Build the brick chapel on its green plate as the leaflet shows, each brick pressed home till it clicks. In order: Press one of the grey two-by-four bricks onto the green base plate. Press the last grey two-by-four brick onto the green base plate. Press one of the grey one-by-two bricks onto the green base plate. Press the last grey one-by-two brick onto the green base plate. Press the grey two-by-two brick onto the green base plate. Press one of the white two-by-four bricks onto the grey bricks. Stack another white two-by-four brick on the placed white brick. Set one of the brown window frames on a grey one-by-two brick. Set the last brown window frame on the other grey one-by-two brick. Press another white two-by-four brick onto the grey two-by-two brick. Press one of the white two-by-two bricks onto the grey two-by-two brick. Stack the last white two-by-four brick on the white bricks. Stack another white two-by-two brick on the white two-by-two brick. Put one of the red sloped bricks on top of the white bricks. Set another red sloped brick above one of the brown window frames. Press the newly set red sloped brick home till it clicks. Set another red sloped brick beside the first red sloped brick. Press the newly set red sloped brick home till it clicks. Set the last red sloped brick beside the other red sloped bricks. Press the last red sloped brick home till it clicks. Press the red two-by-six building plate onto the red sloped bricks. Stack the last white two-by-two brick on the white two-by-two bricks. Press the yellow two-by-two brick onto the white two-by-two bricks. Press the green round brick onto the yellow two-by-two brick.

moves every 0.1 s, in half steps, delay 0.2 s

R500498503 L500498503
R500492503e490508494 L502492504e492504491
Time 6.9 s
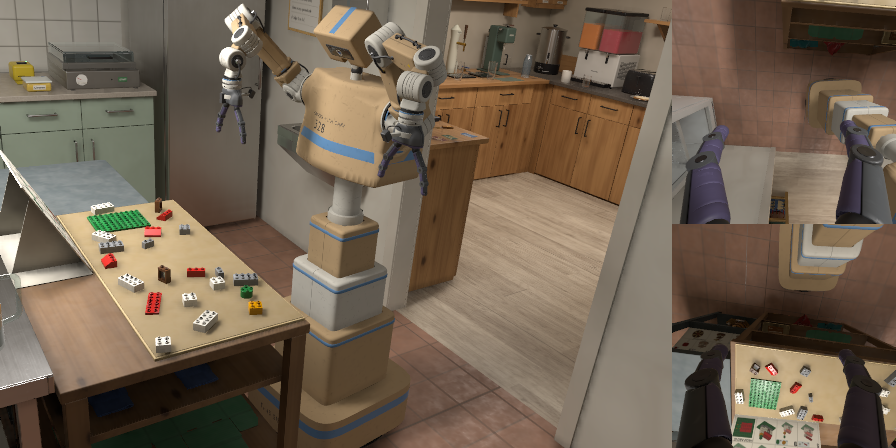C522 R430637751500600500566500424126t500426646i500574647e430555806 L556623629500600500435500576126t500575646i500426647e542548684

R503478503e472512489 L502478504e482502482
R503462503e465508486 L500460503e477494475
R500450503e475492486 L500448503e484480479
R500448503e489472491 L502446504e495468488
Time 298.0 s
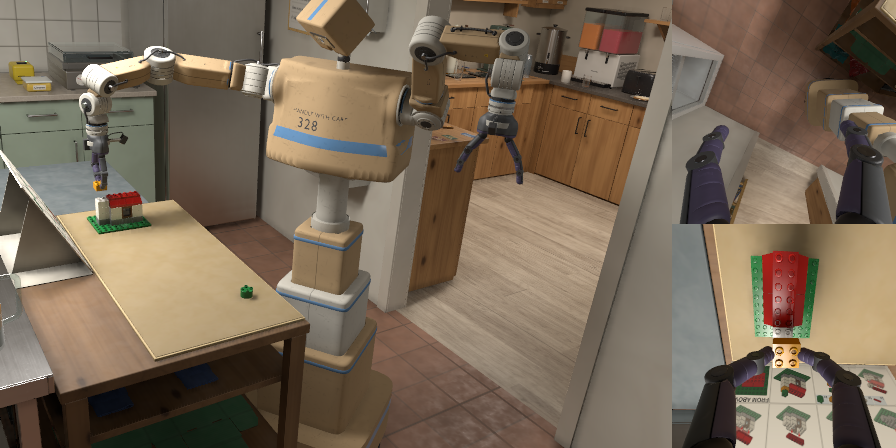C522 R342668699500600499557499418024t500482645i500523646e379585736 L605610616500600500407500537126t500575646i500426647e566540652

R503500508496500498500
R501504512493500496500
R502510510
R503516504
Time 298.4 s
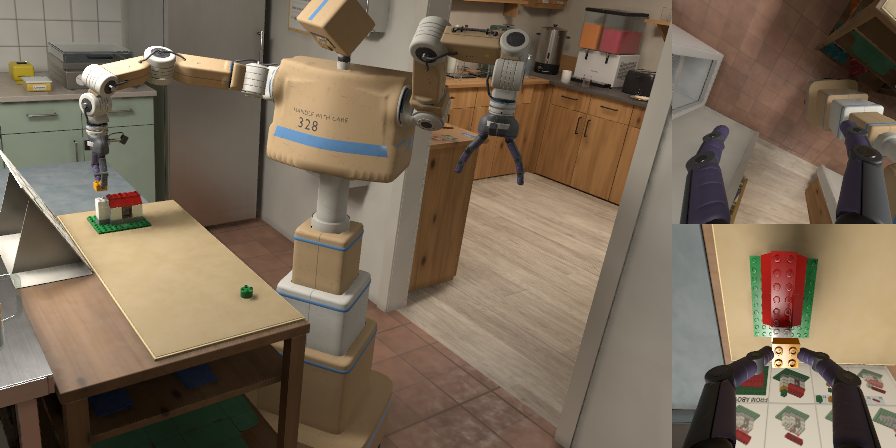C522 R342668699501600499557498418024t500481645i500522646e378585737 L606610616500600500407500537126t500575646i500426647e566540652

R504522502
R504522502
R504520502
R504516502
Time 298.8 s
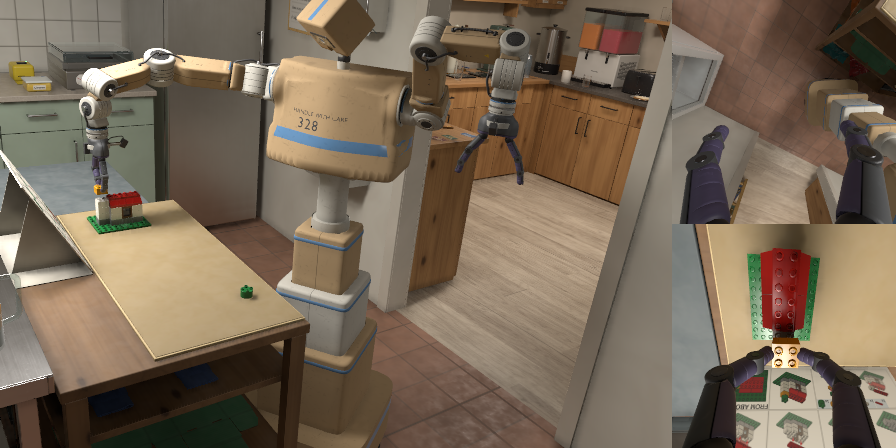C522 R342672700502600496557496418024t500481645i500522646e378587738 L606610616500600500407500537126t500575646i500426647e566540652

R504510502
R504502502
R504500502
hold
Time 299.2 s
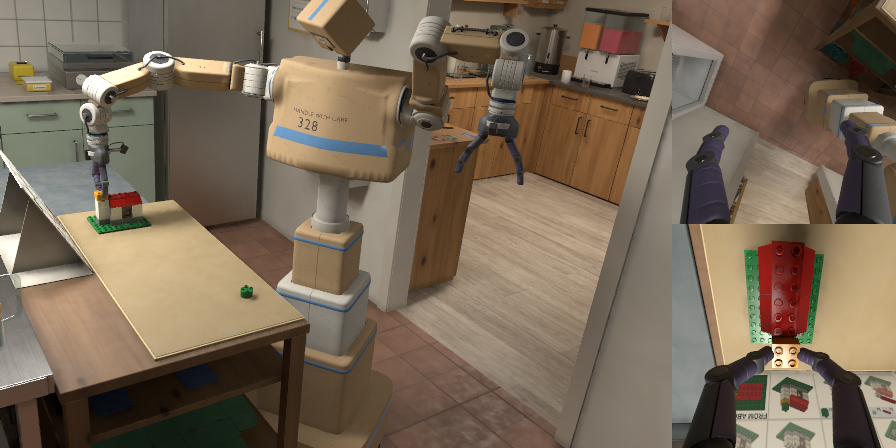C522 R342676700502600496557496418024t500481645i500522646e378589738 L606610616500600500407500537126t500575646i500426647e566540652

hold
R504498505
R507496508
hold
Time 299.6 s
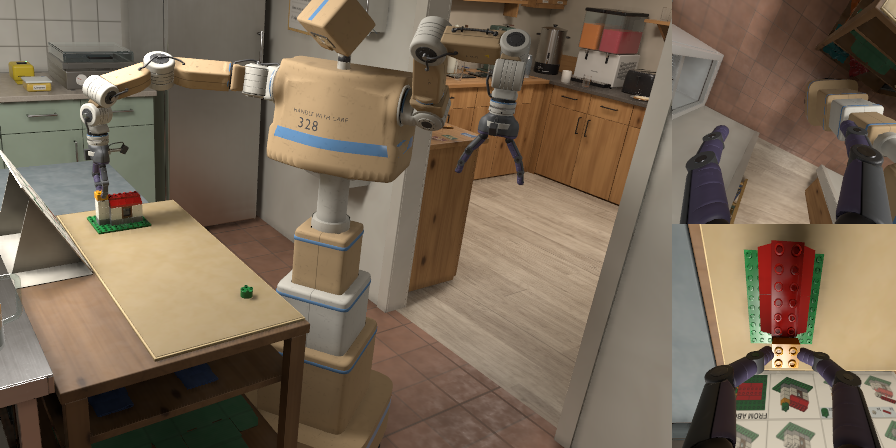C522 R342676700502600496557496418024t500481645i500522646e378589738 L606610616500600500407500537126t500575646i500426647e566540652

R504498505
R504502502504500502500
R504506502505500503500
R504508502505500503500
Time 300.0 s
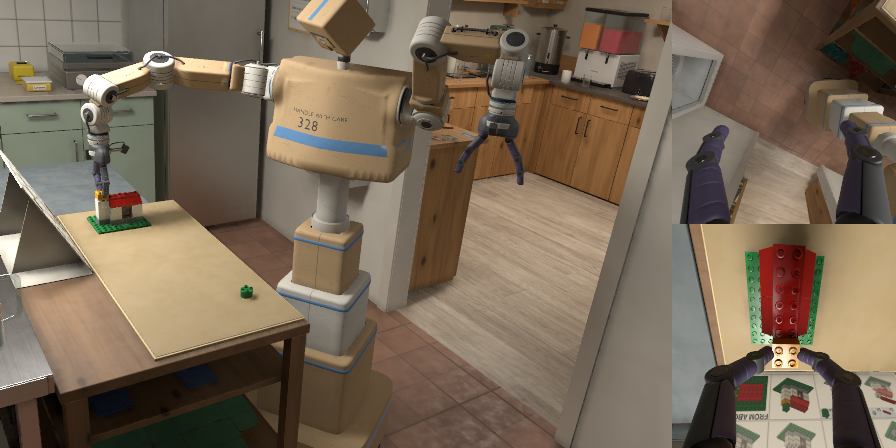C522 R343676700502600496557496418024t500481645i500522646e378589739 L606610616500600500407500537126t500575646i500426647e566540652

R503510504
R502514505
R500516504
R500516504t500532483i500456475
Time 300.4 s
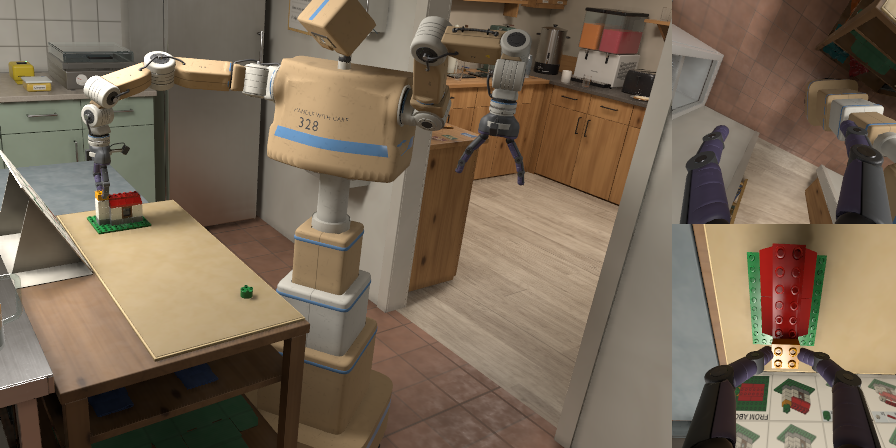C522 R343676700500600499557499417024t500481645i500522645e378589737 L606610616500600500407500537126t500575646i500426647e566540652

hold
hold
R503506504
R504498505
R504498505
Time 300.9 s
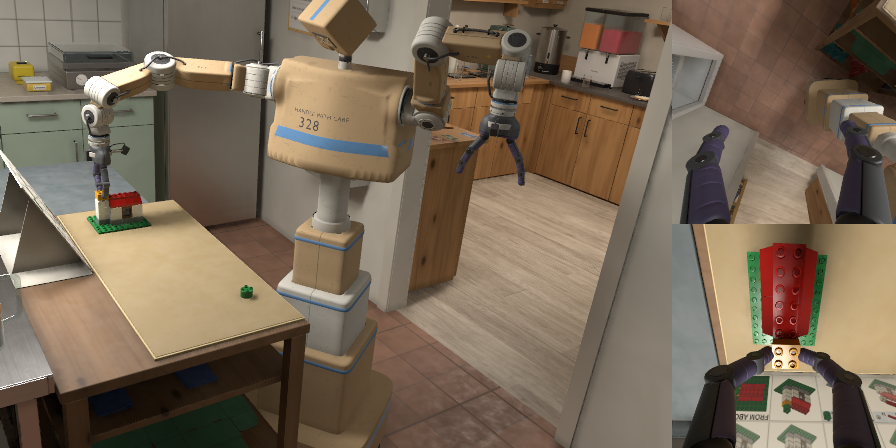C522 R343676700500600499556499417024t500482645i500522645e378589737 L606610616500600500407500537126t500575646i500426647e566540652

hold
R505498503
hold
hold
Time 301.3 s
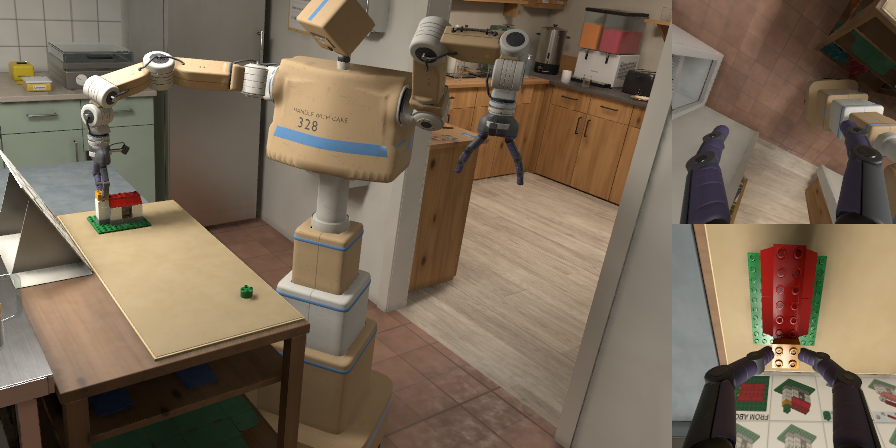C522 R343676700500600499557499418024t500482645i500522646e378589738 L606610616500600500407500537126t500575646i500426647e566540652

R503496504
R504494505
hold
R504498502
hold
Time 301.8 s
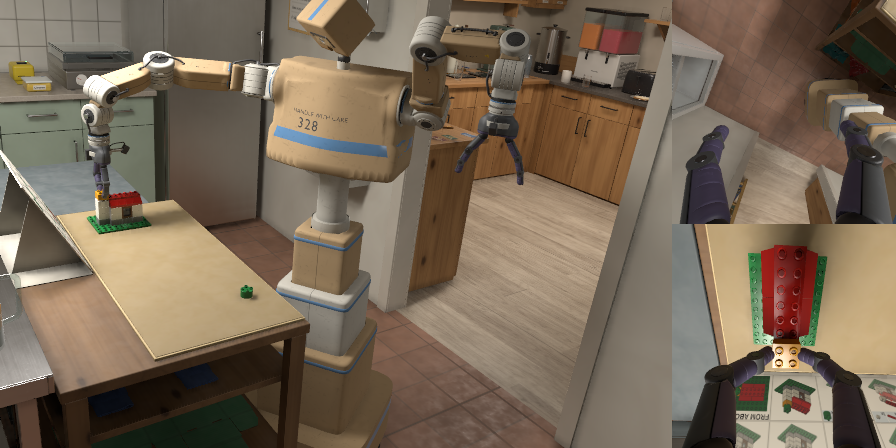C522 R343676701500600499557499418024t500482645i500523646e378589738 L606610616500600500407500537126t500575646i500426647e566540652

R503498499
R504496500
R507496499
R508496502
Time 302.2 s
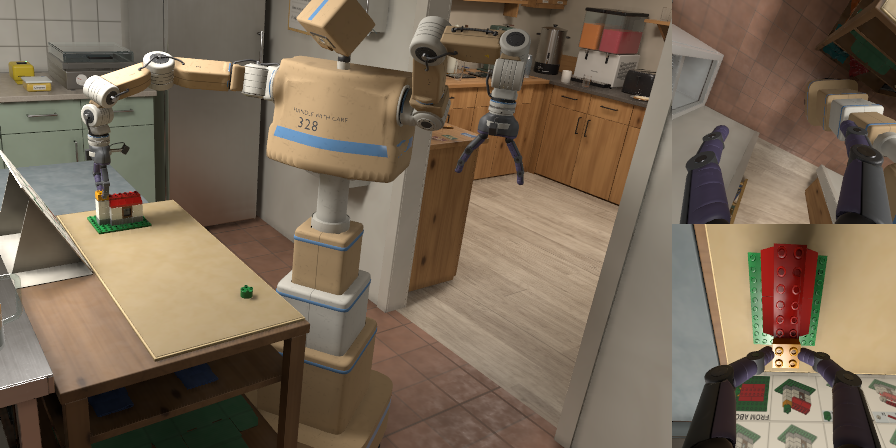C522 R343676701501600499556499417024t500482645i500523646e378589738 L606610616500600500407500537126t500575646i500426647e566540652

R506496505
R504498506
R502498505
R500498504
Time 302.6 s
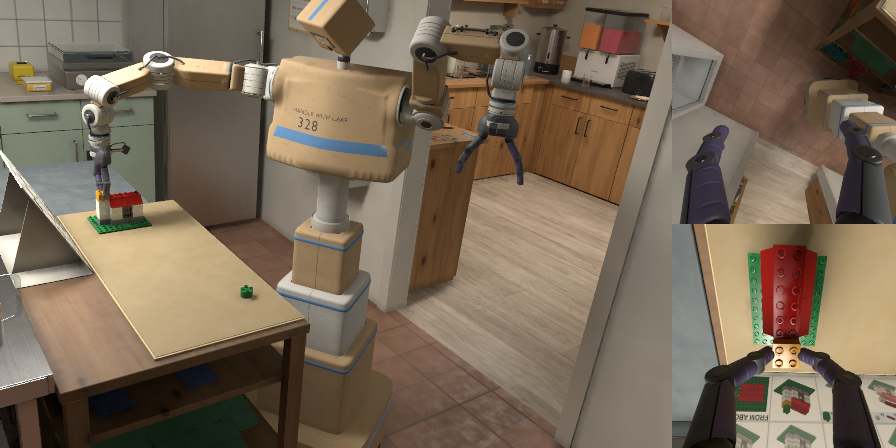C522 R343676701500600499557499418024t500482645i500523646e378589738 L606610616500600500407500537126t500575646i500426647e566540652

R499498502
R502500501
R504504502
R504506502
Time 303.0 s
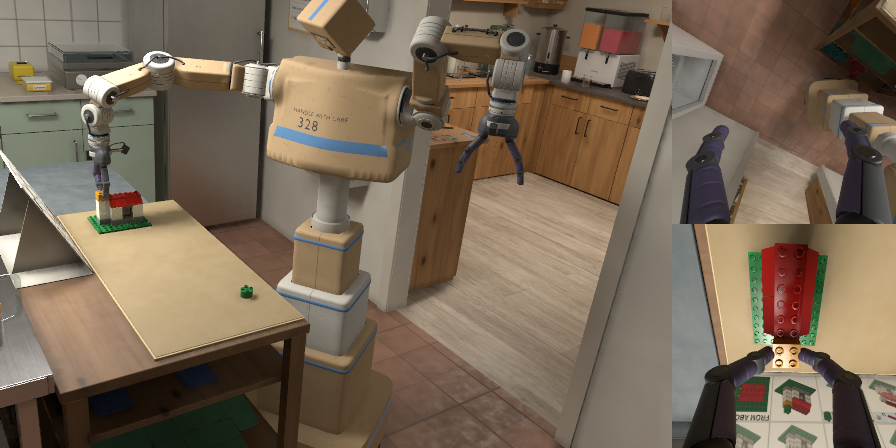C522 R343676701501600499557499418024t500482645i500523646e378589738 L606610616500600500407500537126t500575646i500426647e566540652

R502508501
R501512503
R498514504
hold
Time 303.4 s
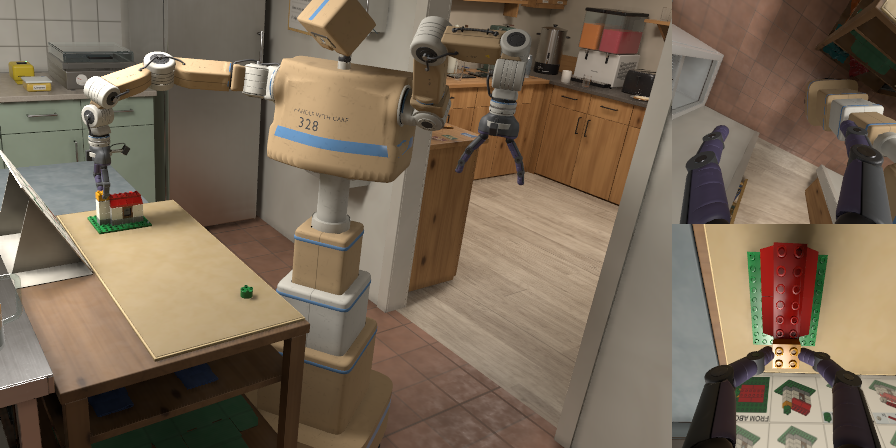C522 R343677701500600499556499417024t500482645i500523646e378589738 L606610616500600500407500537126t500575646i500426647e566540652

hold
hold
R501504503t500523489i500464483
R504500502t500508497i500486496
R504498502t500499500i500501500
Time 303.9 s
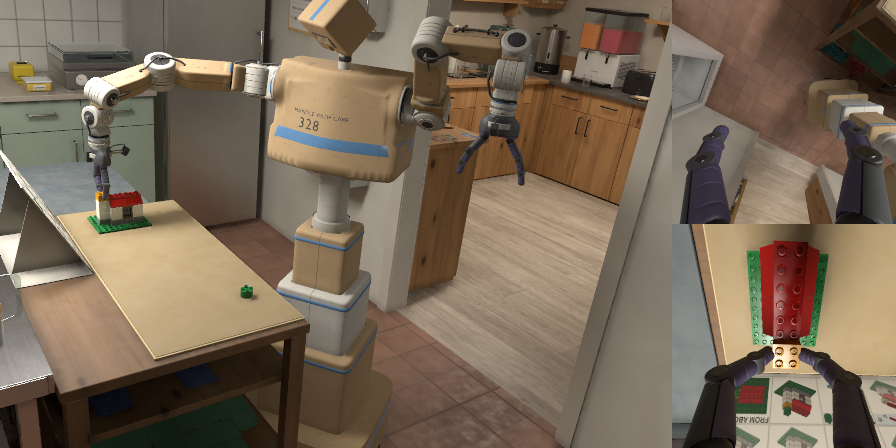C522 R343677701500600499557499418024t500482645i500523646e378590737 L606610616500600500407500537126t500575646i500426647e566540652

R504496502t500497500i500503500
R504484502t500496500i500505500
R506468501t500485500i500513500
R522450489500498500500t500485500i500513500
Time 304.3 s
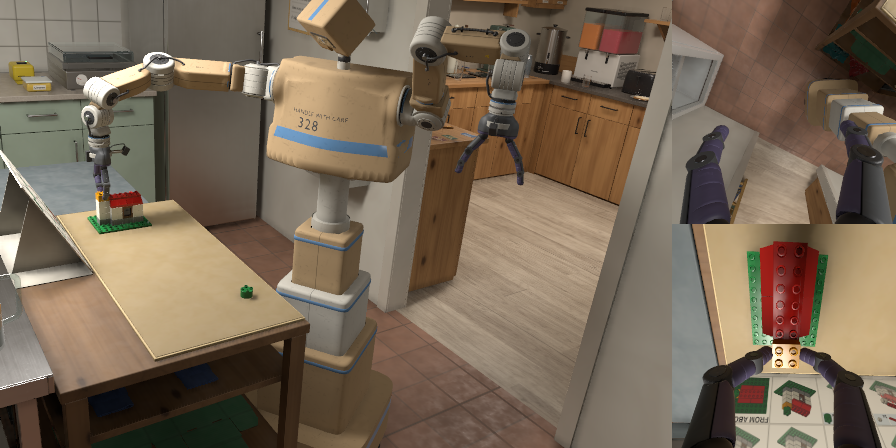C522 R343677701501600499557499418029t500479645i500525646e378589738 L606610616500600500407500537126t500575646i500426647e566540652

R542446475500496500500t500489501i500507501
R567464458500494500500e505474491
R587486444500492500500e506478485
R597502438500490500500i500499500e508490466
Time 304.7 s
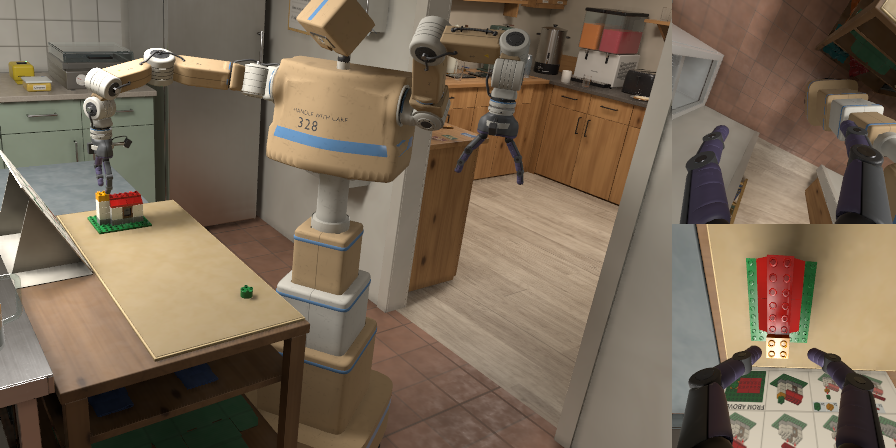C522 R346669698500600499558499418055t500465646i500536646e378586739 L606610616500600500407500537126t500575646i500426647e566540652

R597508438500490500500e510498458
R597512438499488497500
R597514438499488497500
R597514438499488497500
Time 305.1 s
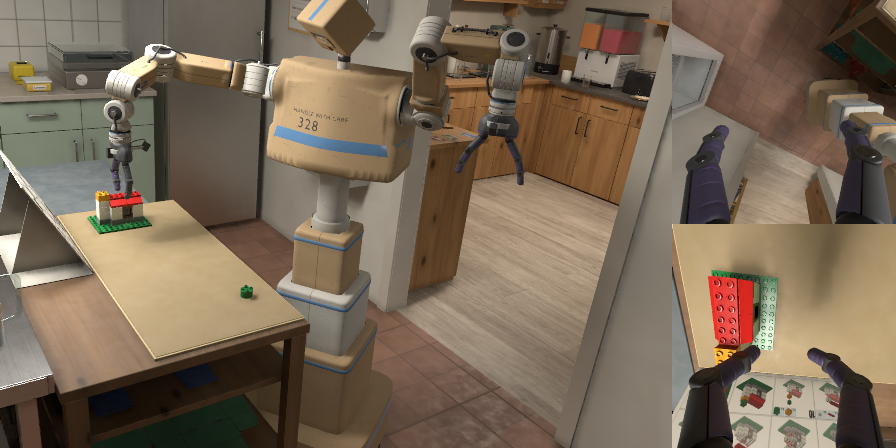C522 R364669686499600500563500422055t500464646i500535647e379583735 L606610616500600500407500537126t500575646i500426647e566540652

R597512438498486499500
R595512439498486499500
R594512440500488500500
R595514439500488500500e548506419
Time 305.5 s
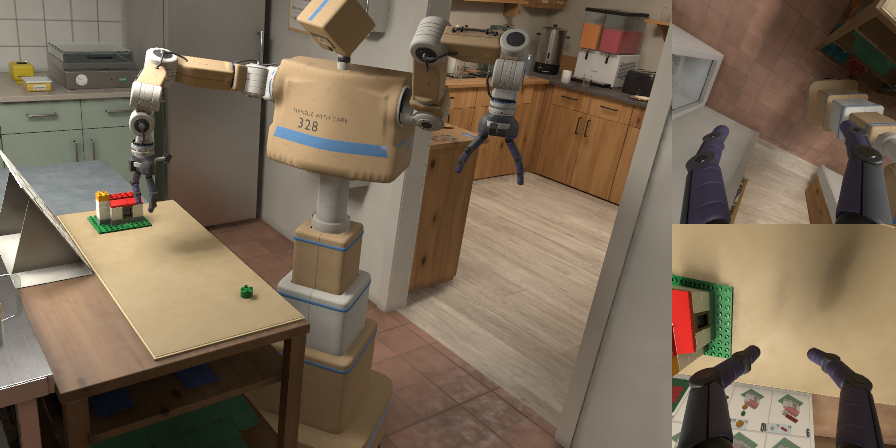C522 R384672672500600499570500428055t500464646i500535647e383584723 L606610616500600500407500537126t500575646i500426647e566540652

R592512439498488499500e553506424
R593512438498486499500e559508425
R592512439498488499500e567512427
R595514439498488499500
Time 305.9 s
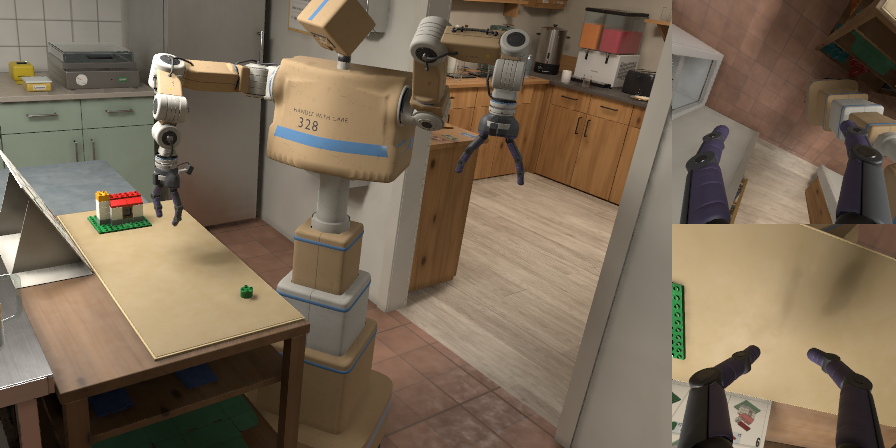C522 R403675659500600500576500435055t500464646i500535647e392585708 L606610616500600500407500537126t500575646i500426647e566540652

R595512439498488499500
R595514439500490500500
R589514440500492500500
R578516450498492499500
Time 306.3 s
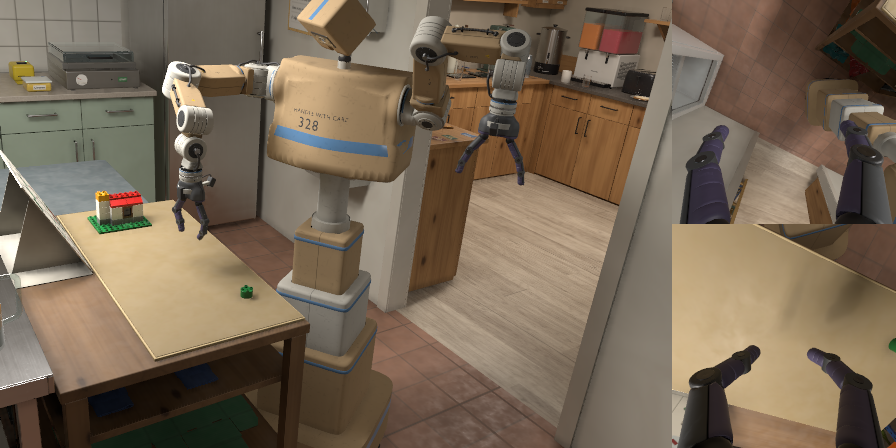C522 R422678646500600500581500442055t500464646i500535647e406588693 L606610616500600500407500537126t500575646i500426647e566540652

R563518460
R541520476497496501500
R523518487
R509510496
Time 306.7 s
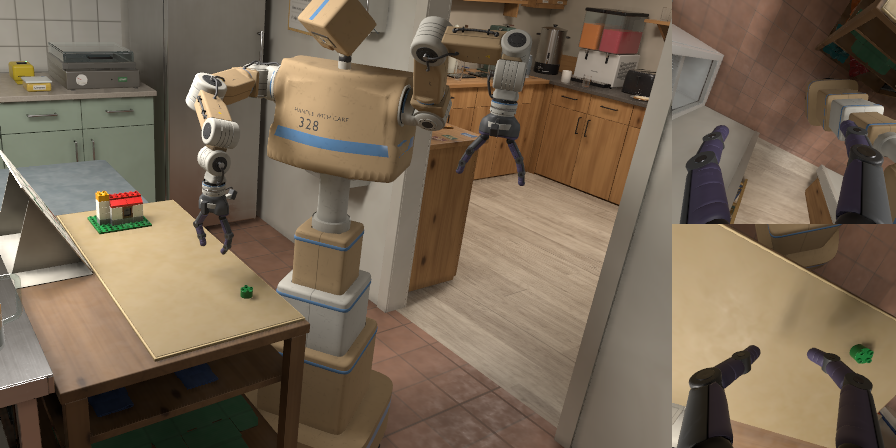C522 R439682635501600500584499446055t500464646i500535647e425592683 L606610616500600500407500537126t500575646i500426647e566540652

hold
hold
hold
hold
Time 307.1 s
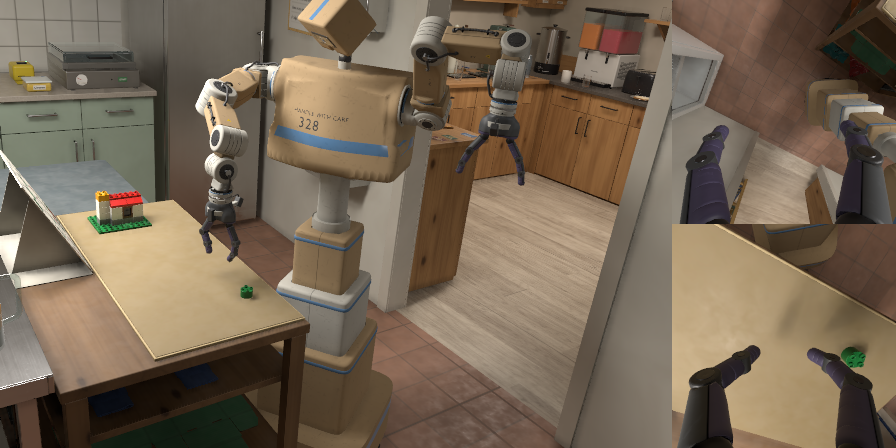C522 R442685632500600500585500447055t500464646i500535647e430595682 L606610616500600500407500537126t500575646i500426647e566540652

hold
R496498507
R493498510
hold
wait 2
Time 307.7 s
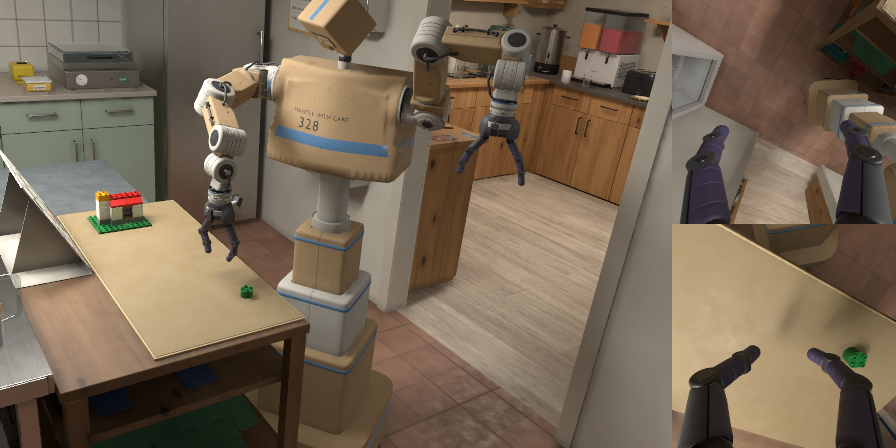C522 R442685633500600499585499447055t500464646i500535647e429595682 L606610616500600500407500537126t500575646i500426647e566540652

B501501501
B506509506
B515521515
B523533522
B526537525
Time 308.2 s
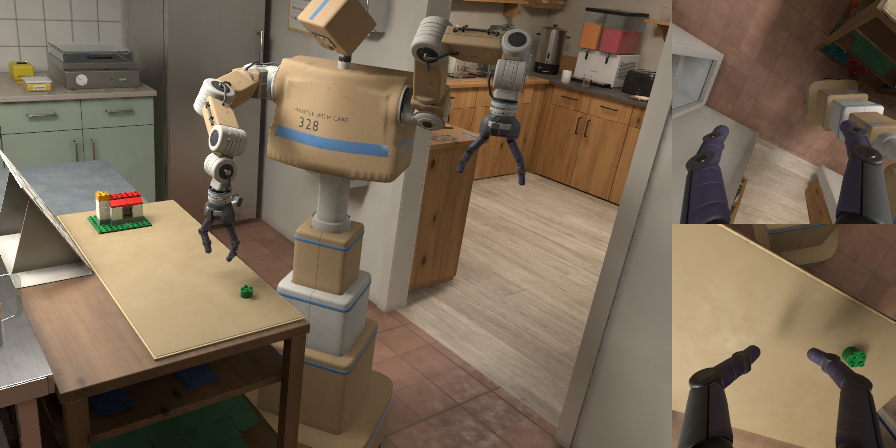C522 R442685632501600499585499447055t500464646i500535647e430594680 L607610616500600500407500536126t500575646i500426647e567540651

B524535524
B517525518
B509513509
hold
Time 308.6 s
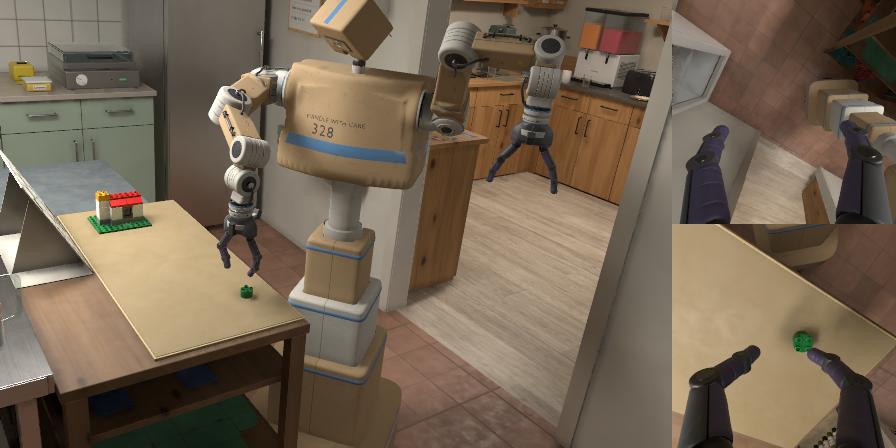C522 R460686612500600500588500453055t500464646i500535647e444595661 L626611606500600501405499530126t500575646i500426647e582540641

hold
hold
hold
hold
